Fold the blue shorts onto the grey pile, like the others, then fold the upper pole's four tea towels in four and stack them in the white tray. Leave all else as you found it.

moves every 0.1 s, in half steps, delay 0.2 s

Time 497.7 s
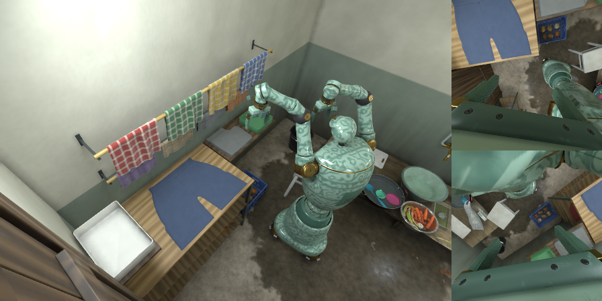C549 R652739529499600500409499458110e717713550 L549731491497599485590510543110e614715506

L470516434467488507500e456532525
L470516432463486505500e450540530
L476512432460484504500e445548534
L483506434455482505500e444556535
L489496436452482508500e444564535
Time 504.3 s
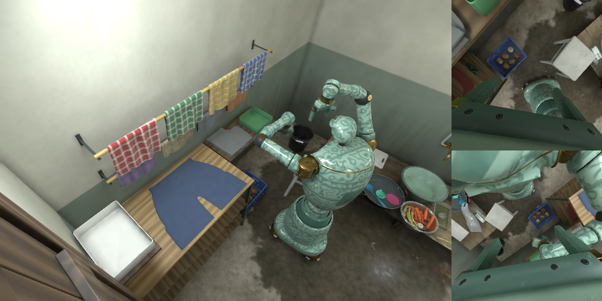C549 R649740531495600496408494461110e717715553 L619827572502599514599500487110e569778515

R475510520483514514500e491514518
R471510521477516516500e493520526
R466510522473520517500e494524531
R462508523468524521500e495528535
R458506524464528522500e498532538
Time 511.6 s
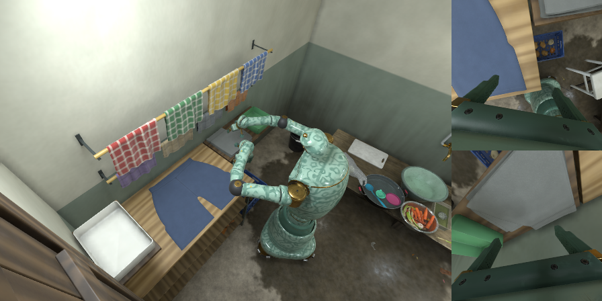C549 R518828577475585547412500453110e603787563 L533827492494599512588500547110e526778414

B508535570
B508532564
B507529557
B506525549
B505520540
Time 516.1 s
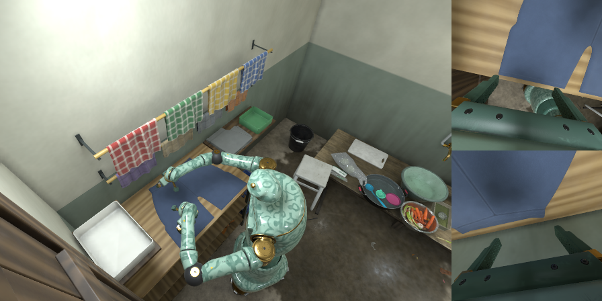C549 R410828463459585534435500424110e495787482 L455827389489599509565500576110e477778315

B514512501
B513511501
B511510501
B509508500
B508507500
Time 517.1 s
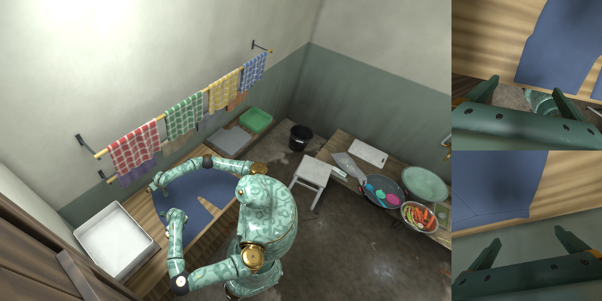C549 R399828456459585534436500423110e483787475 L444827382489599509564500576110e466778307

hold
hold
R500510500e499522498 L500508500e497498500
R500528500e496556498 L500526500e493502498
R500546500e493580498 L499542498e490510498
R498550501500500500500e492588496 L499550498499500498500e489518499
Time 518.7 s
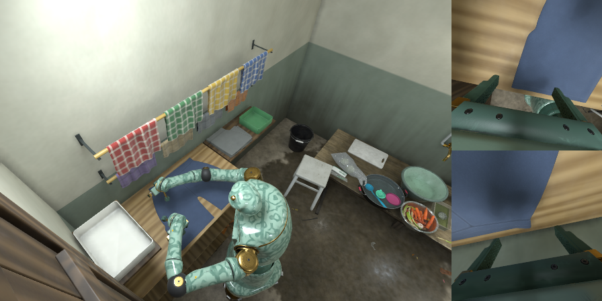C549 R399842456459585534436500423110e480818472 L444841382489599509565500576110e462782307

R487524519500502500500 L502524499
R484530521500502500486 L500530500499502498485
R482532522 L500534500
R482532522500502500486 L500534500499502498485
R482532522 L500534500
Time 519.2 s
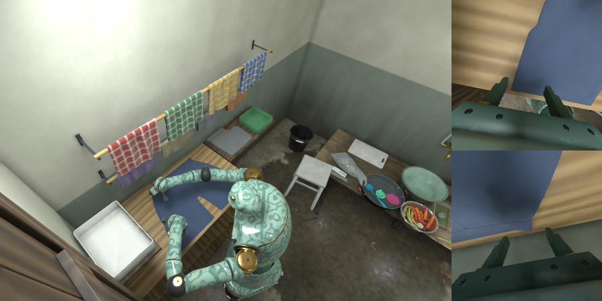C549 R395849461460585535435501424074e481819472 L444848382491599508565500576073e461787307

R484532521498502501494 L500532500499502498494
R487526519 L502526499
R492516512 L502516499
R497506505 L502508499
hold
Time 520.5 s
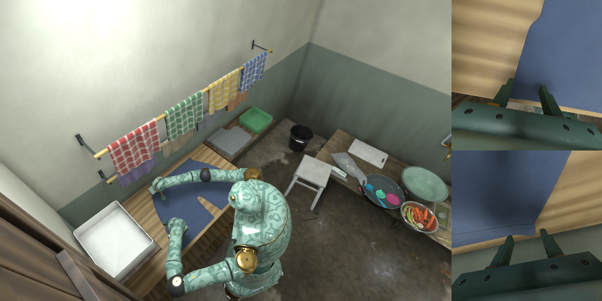C549 R391856466460585535434500425054e480819471 L444856382492599507566500575052e461792308

L502500499
hold
R502502499 L502502499
R503510500 L503510500497500500500
R504520499 L504520502
R506526501 L507530502
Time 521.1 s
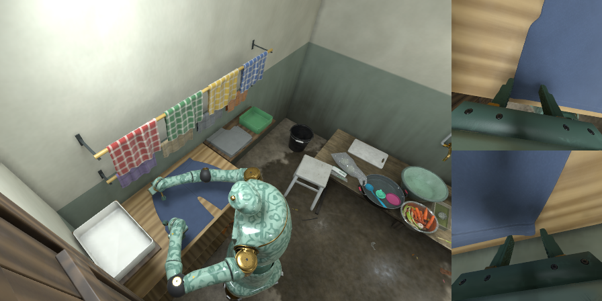C549 R392857466460585535434500425054e481819471 L444857382492599507566500575052e461792308

R507528499 L507534502
R506524498 L506526501
R503516500 L506516501
L503506500
R502500499
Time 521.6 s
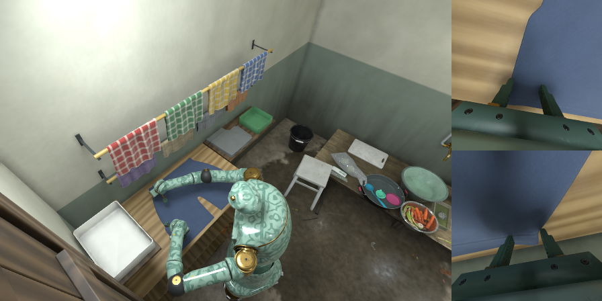C549 R393864466460585535434500425054e482823472 L445864383492600506566500575052e460796309

hold
hold
R500500500 L502500499
R500502500 L502502499
R500502503 L501504502
R500504503 L501504502
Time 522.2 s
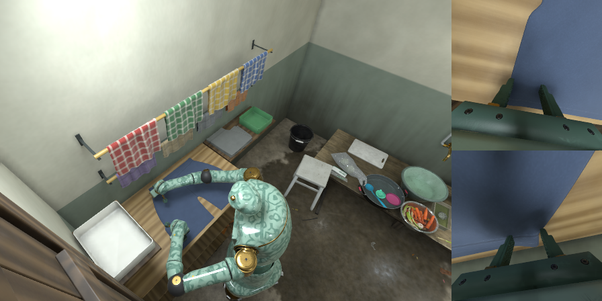C549 R393864465460585535434500425054e482823471 L445865382492600506566501575052e460797309

R500504503 L501504502
R498504501 L500506500
R498504501 L502506499
R498504501
R497504503 L500506500
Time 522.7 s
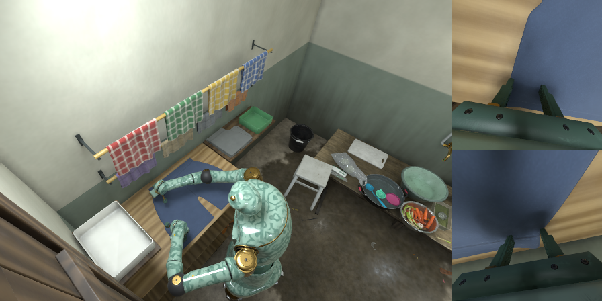C549 R392865466460585535434500425054e482823471 L445865383492599506566501575052e460797310

hold
hold
hold
R500504503500500500490 L503506500500500500490
R501504504500500500490 L504504502500500500490
R502506506500500500494 L504504505500500500490
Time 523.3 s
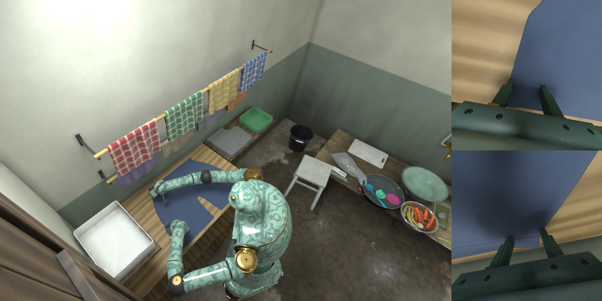C549 R392865466461585535434500425044e481822471 L445865383492599506566501575047e460797310

R504506507 L504506505
R505504506500500500490 L505504503500500500490
R505506509 L505504503
R504506507500500500496 L505506503499500498490
R505506509 L507506505499500498490
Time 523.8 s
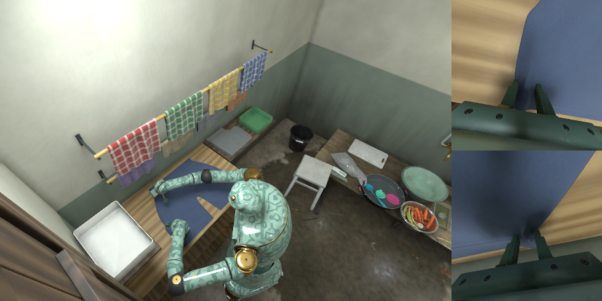C549 R393865467460585535434500425029e482823472 L446865384492599507566500575032e460797311

R505506509500500500491 L505504503500500500495
R505506509 L507504505500500500500
R505506509500500500494 L507506505500500500492
R506506508 L507506505
R506506508499502498494 L507506505499500498494
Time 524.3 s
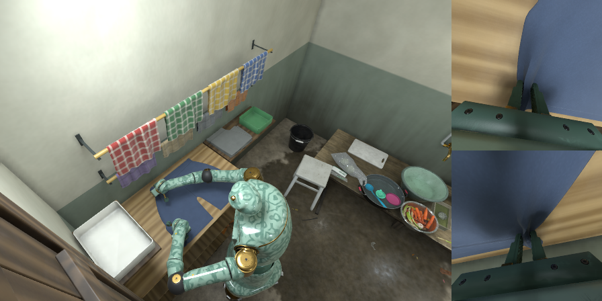C549 R394865468460584535434500425012e483824474 L447865385492599507566500575013e460797312

R505506509499502498494 L507506505499500498494
R506508511 L507506505500500500494
R506506511502500499500 L507504505500500500494
R506506511 L507504505499500498495
L504506502
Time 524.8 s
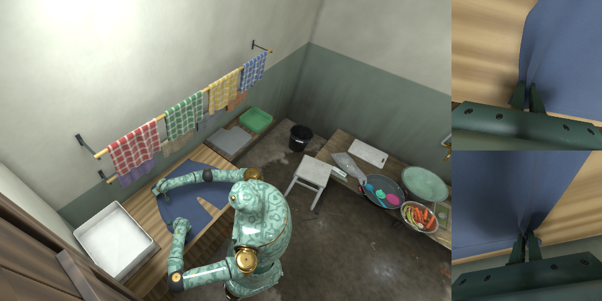C549 R395865469460585535434499425008e484825476 L448865386492599506566501575010e459797313

hold
R501508504
hold
hold
R502500506 L504492502500502500500
R502492506 L505478503503502500500
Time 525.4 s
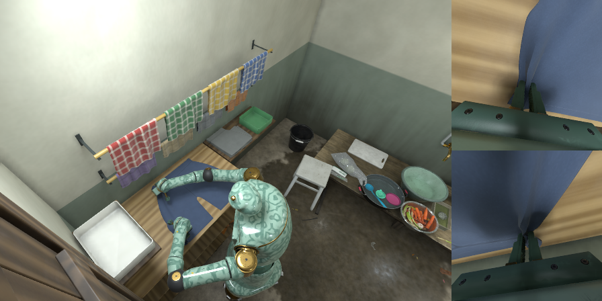C549 R395865470460585535434500425008e484825476 L449865387492599506566501575010e459797313

R504482507503502500500 L505462506
R506472508 L508450509503500500500
R506470508501500502500 L510446512503500503500
R505474509503500503500 L513446516
R505476509 L514448517501500502500
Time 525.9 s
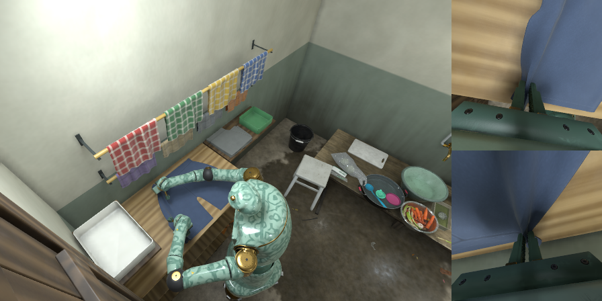C549 R396860472460584536434500425008e485824478 L450855389491599509566500575010e459790313

R506476508503500503500 L515450519501500502500
R508476509 L519452520501500502500
R507478512501500502500 L521452522501500502500
R506480511501502502500 L519454523503502503500
R506480508 L519454526
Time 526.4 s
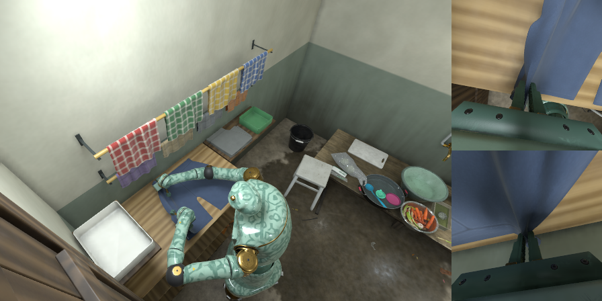C549 R398854474458582538434500425008e486824481 L455842394489599510566500575010e460780317

R508480509501502502500 L521456526503502500500
R510482512 L524458529503502500500
R510484512501500502500 L525460531503502503500
R509484511500502503500 L525462534
R510484512501502504500 L527464533501502502500
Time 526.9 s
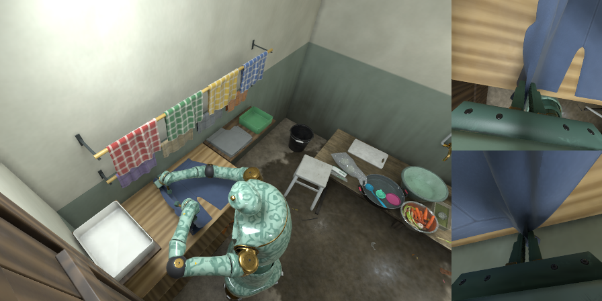C549 R400849477457582539433500426008e487823484 L460830402487598512568500574010e461772324

R511484514503502503500 L528466534501502502500
R513484516503502503500 L529468536
R511484514 L531472534501502502500
R509488514503502503500 L526480528
R508490509 L519486520
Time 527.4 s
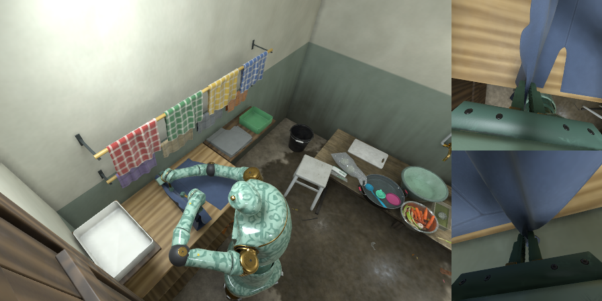C549 R402845480455580540432499427008e489824488 L468822411485598513569501573010e463764333

L509492511
hold
L502500499501500502500
L502500499
hold
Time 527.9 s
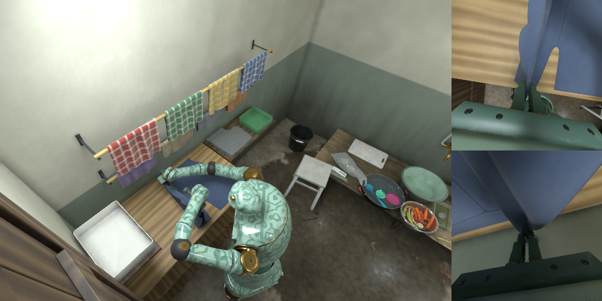C549 R403844482455579541431499427008e489824489 L470820414485598514569500572009e464762336

hold
B499499500
B496494501
R501498502 B491486502
B485479503
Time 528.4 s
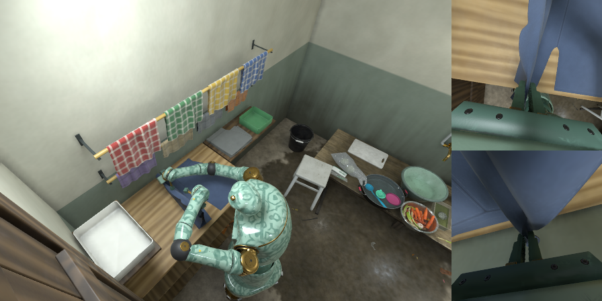C549 R404844482455579541431499427008e490824489 L470820415485598514569500573009e465762337

B481473504
B477467505
B474462506
B472459507
B471457507
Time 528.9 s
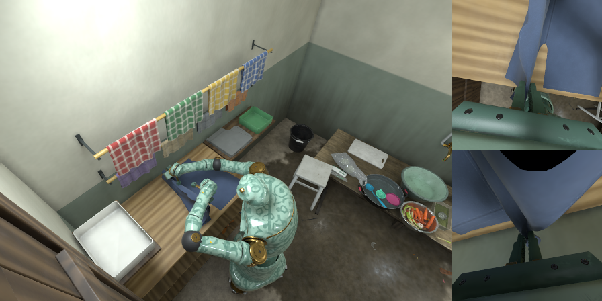C549 R415844494454579541433499426008e501824502 L483820427485598514568500574009e478762349

B470457507
B471460506
B474463505
B477467505
B481472505
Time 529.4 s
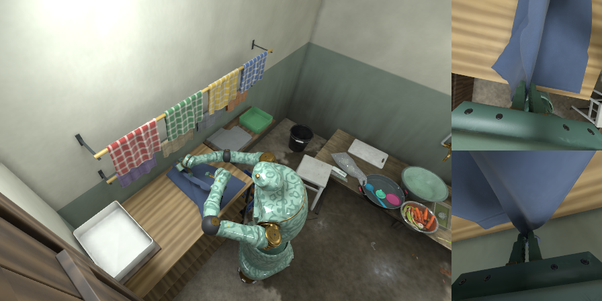C549 R431844510453579539434499425008e517824520 L501820445484598513566501575009e498762367

B485479503
B490486502
hold
hold
hold
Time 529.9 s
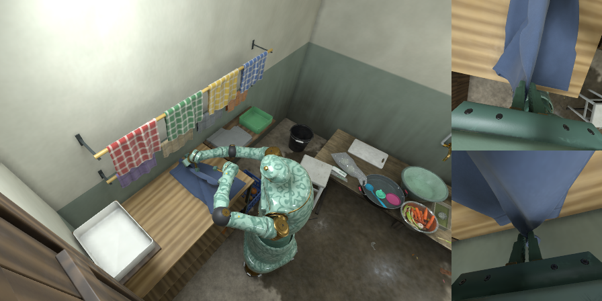C549 R438844517453579539435499424008e524824528 L508820453484598513565501576009e506762375

hold
hold
hold
hold
hold
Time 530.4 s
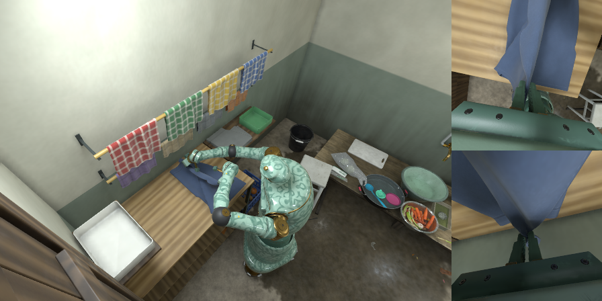C549 R438844517453579539435499424008e524824528 L508820453484598513565500576009e506762375

hold
hold
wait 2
R503500503498500501500 L506504508
R504504505497500503500 L513510516498500501500
R505508509494502502500 L519516526
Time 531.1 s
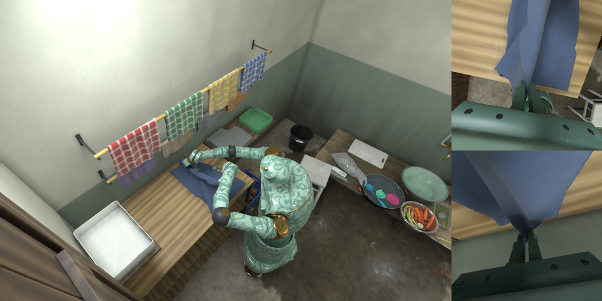C549 R438844517453579539435499424008e524824528 L508820453484598513565500576009e506762375

R504508512494502502500 L522520531497502503500
R504508512494500502500 L522524531
R506510511494500502500 L521526529498502504500
R505510509493502504500 L523528528
R505510509493502504500 L523528528497502503500
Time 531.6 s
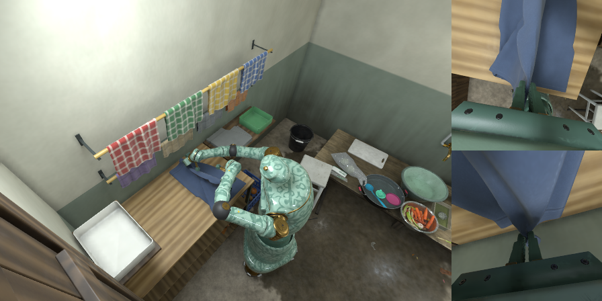C549 R439847519451580535435494424008e526826532 L513826460483598511566503575009e506763386

R505510509493500504500 L521528526
R505510509494500505500 L519528526497500503500
R504512507493500504500 L519530526
R504512507493500504500 L520532525497500503500
R505512509493500504500 L519534523
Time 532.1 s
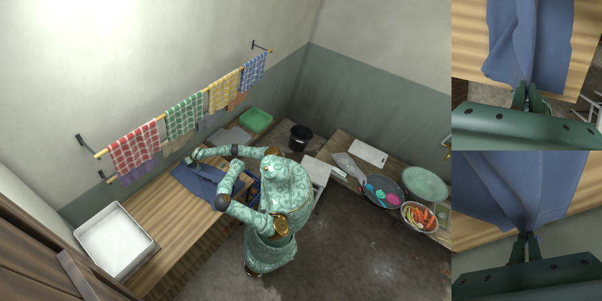C549 R440850522449580530435486426008e530828535 L518834468480598508566507575009e508766397

R505514509493500504500 L519536523498500501500
R505514506493500504500 L516536520497500503500
R504514505493500504500 L515536519497500503500
R504514505491500505500 L517536517497500503500
R504516505491500505500 L515538516496500501500e506528529
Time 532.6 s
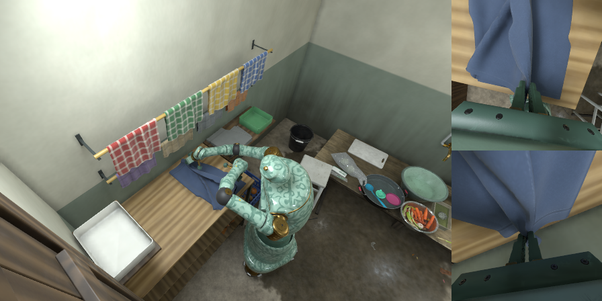C549 R440854524446581524435479427008e534831538 L522844474479598505566510575009e510770408

R505516506491498505500 L513540516497500503500
R504518505491498505500 L510542512495500504500
R503518503491500505500 L512540511495500504500
R504518505493500504500 L512540511497500503500
R503514503494500505500 L509532508498500501500e504532517
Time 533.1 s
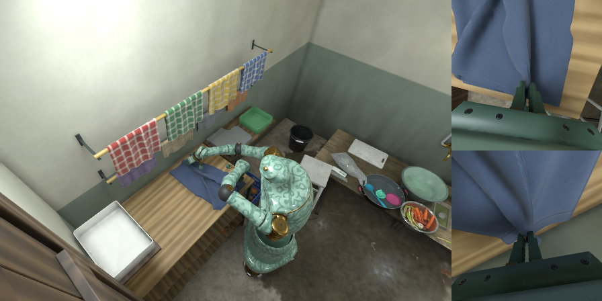C549 R441859525443580517437470428008e538833541 L525855478477597501565515574009e513777416

R501512502495500504500 L505522503498500501500e497534505
L504510502e497522503
hold
hold
hold
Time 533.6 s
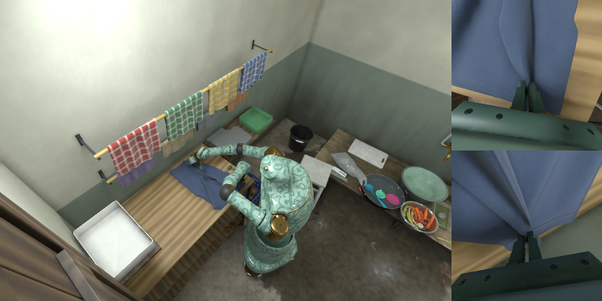C549 R441862526441579513438466430008e540835542 L527862480475597499565517574009e513783419

hold
hold
R503500500500500500510 L500500500500500500510
R503498500502500499500 L499500498499502498509
R500498500503500497533 L499498498499502498528
R499498498505498496500 L499496498502500499500
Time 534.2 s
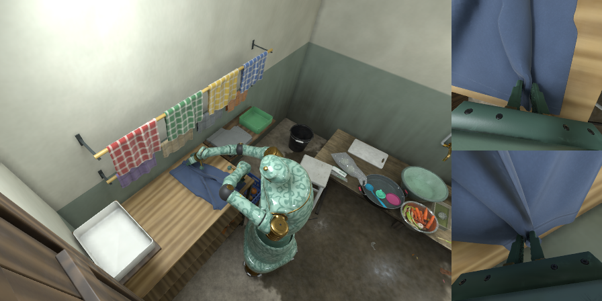C549 R442862526441580514438466429018e540835542 L527862480476597499565517574018e513783419

R502494499505498496513 L500496497503500497535
R504486499506500495500 L500490497505500496500
R506480498508500494511 L497482497505500496512
R506472498509500492500 L497474497505500496500
R507466496506500492505 L500468497505500496505
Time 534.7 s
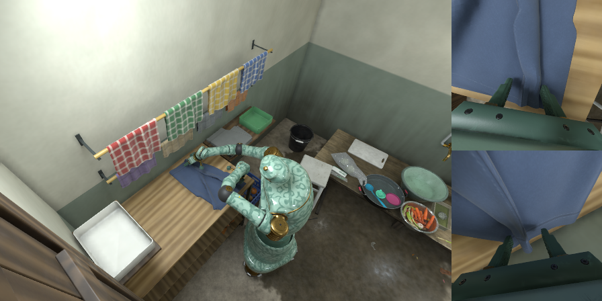C549 R442860526445581518437473427069e538833541 L526859479478598502566513574070e511783416

R507468496505500493500 L497470497505500496500
R504474499505500496500 L499476498
hold
R502496499
R502498499
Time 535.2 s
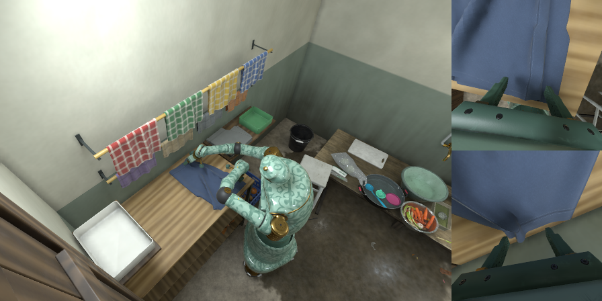C549 R443853525448583521436479426074e535830540 L526853479481598505566509574075e510779412

L502498499
R502498499500500500494 L502498499502500499493
R508498501502500499500 L494498505
R520498502503500495488 L483500511502500496481
R534498503504500489500e509492514 L474500519502498493500
R542500504504500486489 L466500522504498492488
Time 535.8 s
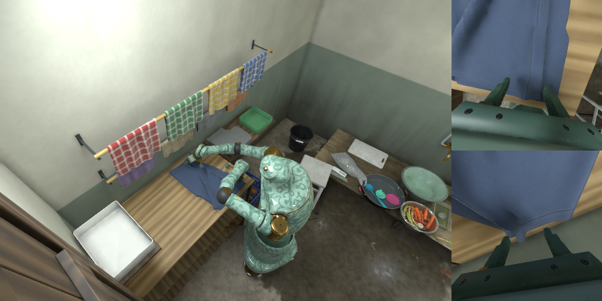C549 R445853525449583522436480426057e535830541 L525853479482598505566508574057e510780412

R545500505506500485500 L468500524505500493500
R542500504506500485494 L471500521505500493494
R534502503506500485500 L475502517503500495500
R527508501504500486500 L481506515502500496497
R523520499503500487500 L489520512501500494500
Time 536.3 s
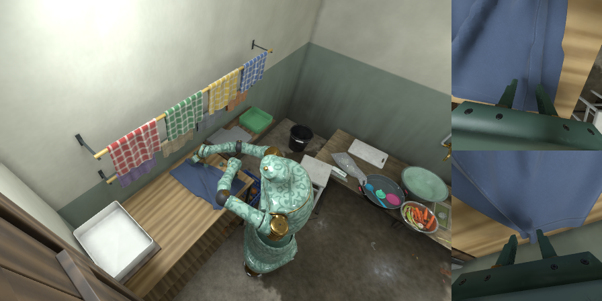C549 R455853526460588526434492425040e537829544 L516853485489599508566501575038e508786412

R520534499502500490496 L492534509499500496500
R513538500502500493500 L494538505
R508532501 L497532503499500498500
R504518499500500497500 L500520500
hold
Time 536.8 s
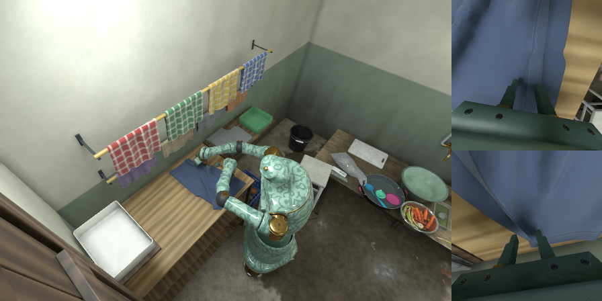C549 R460861526467590528434500425036e539831544 L513861488493599507566499575035e509793414

R502500499
hold
R502500499500500500491 L500498500500500500491
hold
hold
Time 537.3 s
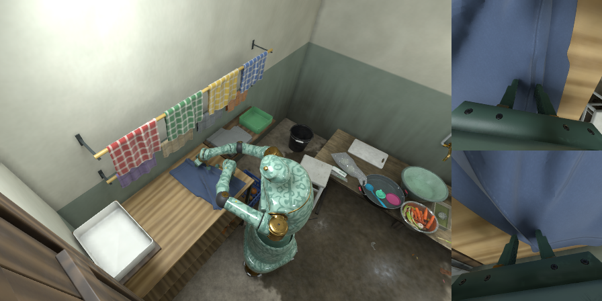C549 R460862526468591528434500425027e539831544 L513863488493600507566499575035e509793414

hold
hold
hold
R502498499500500500491 L502500499498500501491
hold
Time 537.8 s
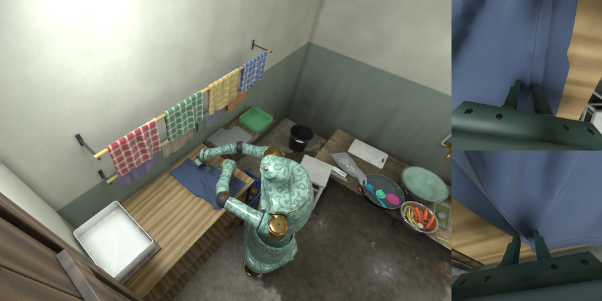C549 R460862526468591528434500425027e539831544 L513862488493600507566499575026e509793414

hold
hold
R500498500500500500492 L500498500501500502492
hold
R501498502500500500497
